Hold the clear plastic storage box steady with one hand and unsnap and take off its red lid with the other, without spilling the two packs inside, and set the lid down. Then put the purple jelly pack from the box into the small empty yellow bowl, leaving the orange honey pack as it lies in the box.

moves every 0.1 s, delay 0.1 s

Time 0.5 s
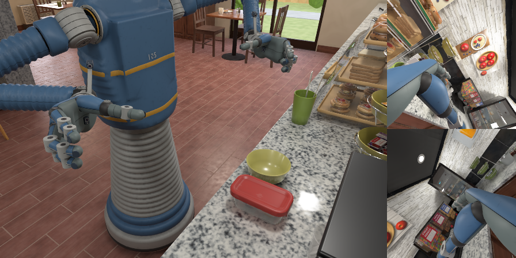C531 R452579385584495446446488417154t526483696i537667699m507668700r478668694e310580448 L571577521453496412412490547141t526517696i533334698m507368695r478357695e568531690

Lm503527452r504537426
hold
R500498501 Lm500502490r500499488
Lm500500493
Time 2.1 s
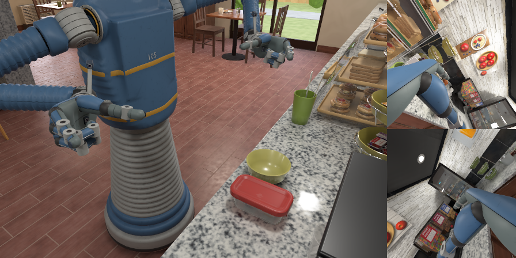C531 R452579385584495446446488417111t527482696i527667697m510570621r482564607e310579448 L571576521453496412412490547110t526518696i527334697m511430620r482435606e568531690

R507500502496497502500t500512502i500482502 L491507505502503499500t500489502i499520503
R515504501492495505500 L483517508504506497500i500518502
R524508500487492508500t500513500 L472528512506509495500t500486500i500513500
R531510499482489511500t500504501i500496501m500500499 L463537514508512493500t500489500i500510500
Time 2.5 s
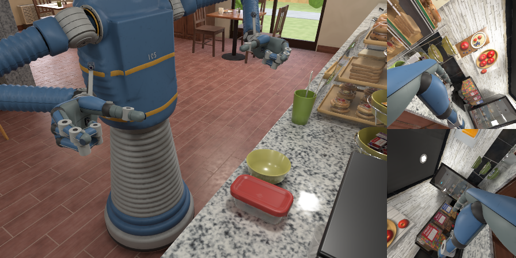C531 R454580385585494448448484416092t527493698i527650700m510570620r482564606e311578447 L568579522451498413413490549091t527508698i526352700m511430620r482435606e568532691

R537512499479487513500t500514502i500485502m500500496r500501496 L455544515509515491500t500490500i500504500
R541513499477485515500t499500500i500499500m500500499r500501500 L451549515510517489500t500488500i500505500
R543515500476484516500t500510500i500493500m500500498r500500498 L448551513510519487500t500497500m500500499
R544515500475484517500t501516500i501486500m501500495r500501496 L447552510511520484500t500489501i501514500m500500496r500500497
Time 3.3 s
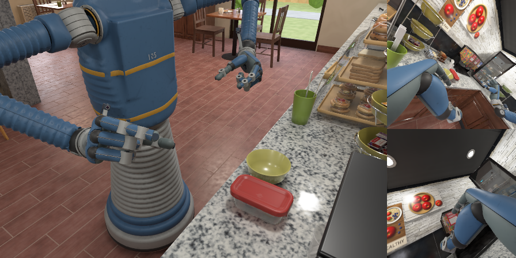C531 R481590386598503479487431429077t526504699i527644700m511570619r482565606e329560429 L537611529427532439436499576064t527488698i527365700m511430619r482436606e571532683

R539509502476486517500 L448546485507525469500t500499500
R536508503477487517500 L450541479505523467500
R530506503480489515500 L458534479503520470500
R524503504484492512500 L467524481502515474500
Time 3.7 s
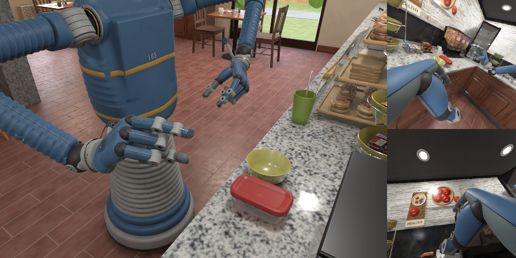C531 R496595387598520494515412455083t526501698i526649700m510570620r482565606e344549422 L518631524430563466464510593065t526487698i527363700m511430620r482436607e577533661

R519501504486494510500 L477515484500511478500
R517500504488494508500 L482512485499509480500
R518500504488494509500 L484511482498509480500
R523504505484491512500 L480514471497511474500e504544463
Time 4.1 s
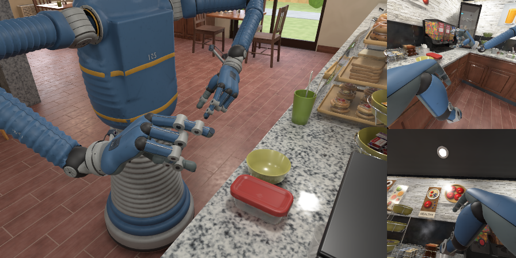C531 R502597388596529497526408470083t526501698i526649700m510570620r482565606e348545420 L511638519442579477480513597065t527487698i527363700m511430620r482436607e579546659

R529505505479489515500 L475517459496513467500e502539438
R533505506476487517500 L474516448495514461500e499532420
R534505508475487518500 L476513442493514458500e493521408
R533505509475487519500 L479509437492513456500e485512399
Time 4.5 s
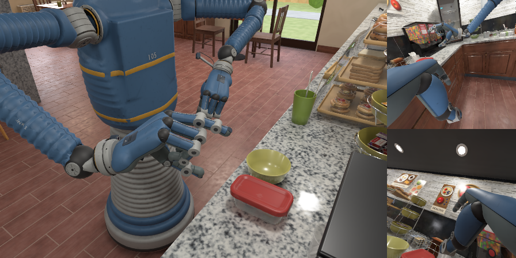C531 R510600390591542501542409493083t526501698i526649700m510570620r482564606e358536418 L505645508468593484501518598065t527487698i527363700m511430620r482436607e581556642

R532503511475487519500 L481506435490512456500e477505397
R531503511475486520500 L485501431489511456500e469500397
R530503512475486520500 L489500428488510456500e461499400
R529504512475486520500 L493498426488510457500e455499406
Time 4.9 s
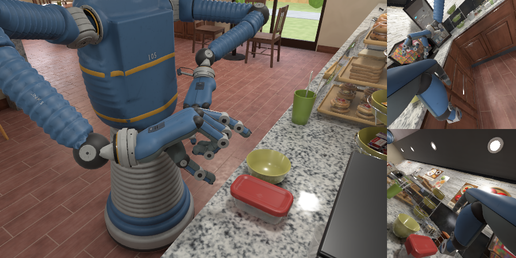C531 R521604392580560500558423526083t526501698i526649700m510570620r482564606e374521418 L503649487513597478524518595065t527487698i527363700m511430620r482436607e575557609

R529503513475486520500 L497496425488509458500e451499414
R527503514475486520500 L501495426487509460500e449500423
R526502515475486520500 L504493426487508462500e448502432
R524502516476487520500 L507492427487508463500e449506441
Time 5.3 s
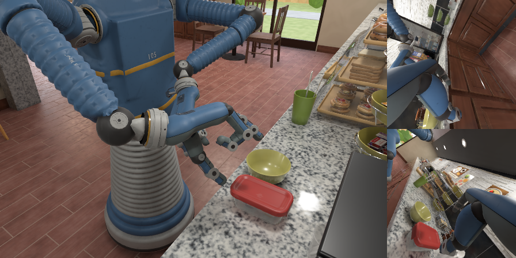C531 R529607395566575493565448555083t526501698i526649700m510570620r482564606e394505424 L504649461553578466541512590065t527487698i527363700m511430620r482436607e560556580

R523501516476487520500 L510489428487508465500e451507449
R520500515479488518500 L511488432487508469500e456510459
R516502514481489516500 L511490438488507473500e460512466
R513500512485491513500 L510490449490506478500e468513475
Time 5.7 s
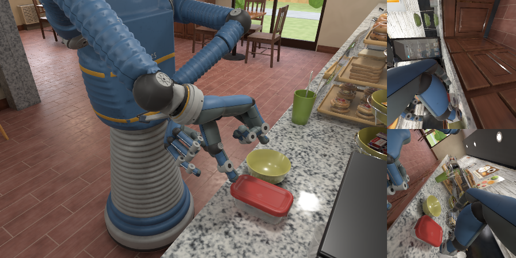C531 R536609399550584480563480575083t526501698i526649700m510570620r482564606e415492436 L509645436575547453551504586065t527487698i527363700m511430620r482436607e544557561

R509501510489493510500 L508492462493505483500e476514482
R505499507493496507500 L504494478495504490500e487511491
L502495490
hold
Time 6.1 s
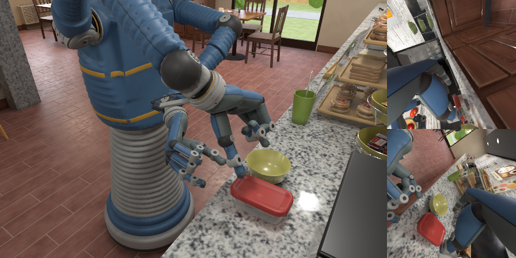C531 R539610402542587472557498582083t526501698i526649700m510570620r482564606e428486446 L513642421581526447555500583065t527487698i527363700m511430620r482436607e534560554

hold
L500499501500501500500
hold
hold
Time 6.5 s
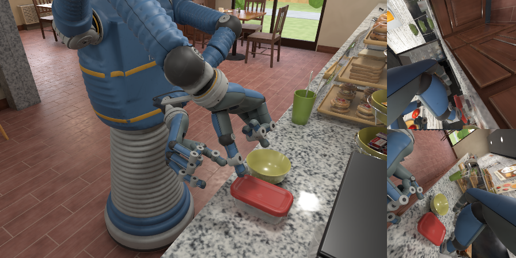C531 R539610402541587471557500582083t526501698i526649700m510570620r482564606e429485447 L513641420580524445557500582065t527487698i527363700m511430620r482436607e535560554

L500498502
R499497504 L500497503
R499496504 L500496503
hold
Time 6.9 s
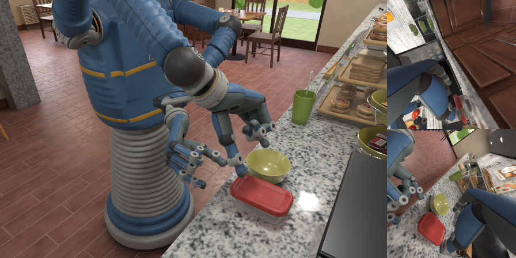C531 R539610402541587471557500582083t526501698i526649700m510570620r482564606e429485447 L513641420580524445557500582065t527487698i527363700m511430620r482436607e535560554

hold
R500498502
hold
hold
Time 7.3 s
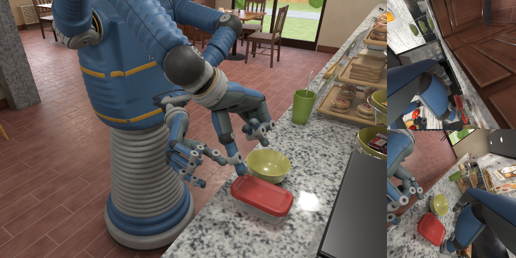C531 R539609402541587471557500582083t526501698i526649700m510570620r482564606e429485447 L513641421580524445557500582065t527487698i527363700m511430620r482436607e535559554

L509502496t500496500i500504500
L520506489t500493500i500508500m500500498r500500498
L533511481500499500500t500498500i500503500m500501500r499500500e498515500
L540513476t500493500i500508500m500500499r500500499e497520499
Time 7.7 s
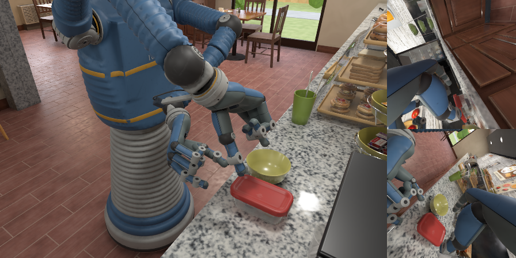C531 R539609402541587471557500582083t526501698i526649700m510570620r482564606e429485447 L515642419580524445556500583060t527484698i527367700m511430619r482435606e535560554

L541513475t500501500i500498500m500500501r500500501e497520500
L538511477e496519499
L531508481e496517499
L524505485
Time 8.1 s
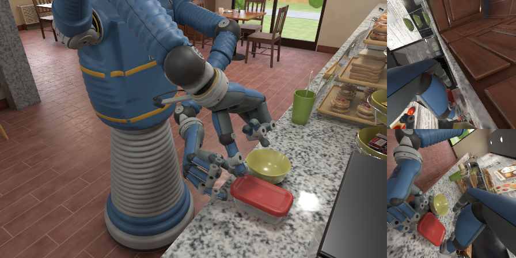C531 R540610402541587471557500582083t526501698i526649700m510570620r482564606e429485447 L528646411581524447555499584056t527482698i527369700m511430619r482436606e534565554

L515503491
hold
hold
hold
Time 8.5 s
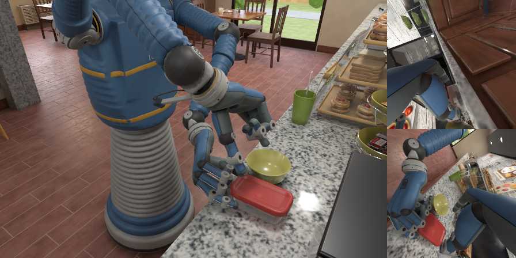C531 R539609402541587471557500582083t526501698i526649700m510570620r482564606e429485447 L535648406581524446556500583058t527483698i527367700m511430620r482435607e533567554

hold
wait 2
L499497502
hold
hold
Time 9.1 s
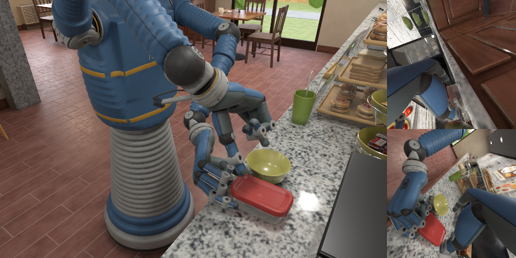C531 R539609402541587471557500582083t526501698i526649700m510570620r482564606e429485447 L535649406580524446556500583058t527483698i527367700m511430620r482435607e534567554

hold
hold
R500502500 Lt500492500i500508500
R500506499 Lt500488500i500512500
R501510497 Li500512500
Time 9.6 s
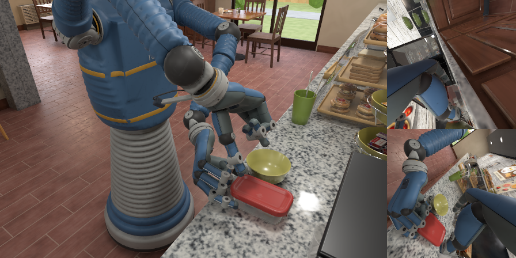C531 R539610402541587471557500582083t526501698i526649700m510570620r482564606e429485447 L535648406580524446556500583056t527482698i527369700m511430620r482435607e534567554

R501513495500499500500 Lt500497500i500499500
R502516494 Lt500491499i501511499m500500498r500500498
R502518493 Lt502478496i503523496m500501495r500500495
R502520493 Lt502469494i504534494
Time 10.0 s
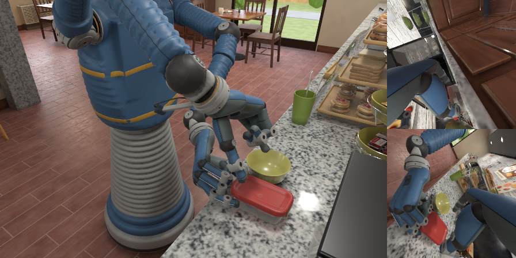C531 R540614400541587472557500582083t526501698i526649700m510570620r482564606e431489445 L535648406580524446556500583046t527475698i527375700m511430619r482435606e534567554

R502521492 Lt502469494m500500495r500500495
R501522493 L499498500t502465493i504535493m500500495r500500495
R501522494499500499500 L498498499m500500495
R502521495 L496498497m500500495r500499496
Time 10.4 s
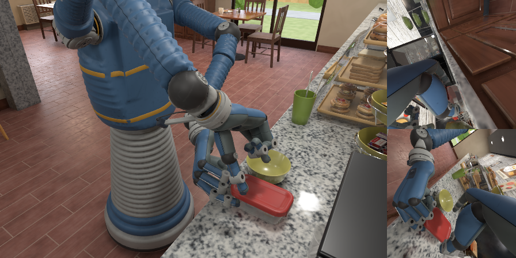C531 R541622397541587472556500583083t526501698i526649700m510570620r482564606e434494442 L535648406580524446556500583044t527474698i527378700m511430612r482435599e534567554

R502519497e509527487 L495498496m500500495r500499496
R502517498 L494497494m500500495r500499496
R501514500 L494498494m500500495r500499496
R501512501 L494498494
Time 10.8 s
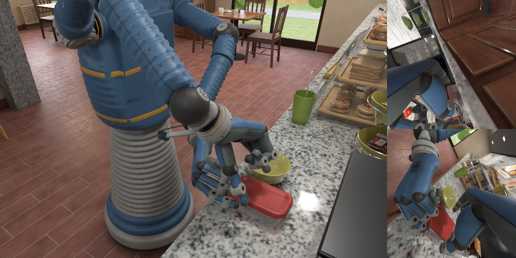C531 R542629395541587472556500583083t526501698i526649700m510570620r482564606e435500439 L534648404580524446556500583044t526474698i526378699m511430606r482434594e532567553

R501510501 L495498495m500498497r500498497
hold
hold
R499499502
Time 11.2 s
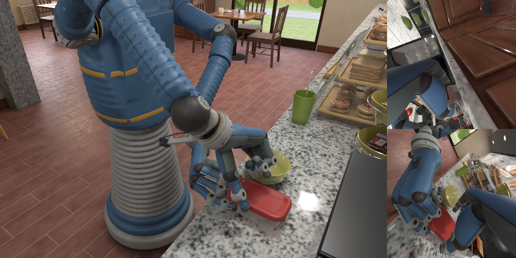C531 R542633395541587472556500583083t526501698i526649700m510570620r482564606e436503438 L532648402581524446556500583045t526474698i526378699m511429602r481432590e529568551

hold
hold
hold
R500503502t500509500i500492500
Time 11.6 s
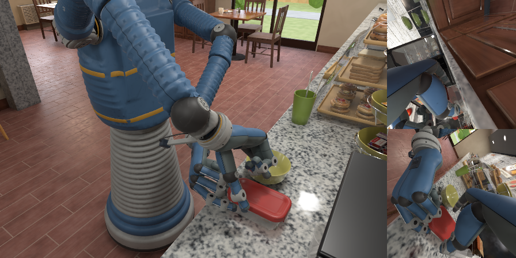C531 R542633395541586472556500583083t526501698i526649700m510570620r482564606e436503438 L532648402580524446556500583045t526474698i526378699m511428602r481432590e529568551

R500508502500501500500t500513500i500489500
R500513502t500513500i500489500
R500514502t500512500i500489500
R500511502t500510500i500489500
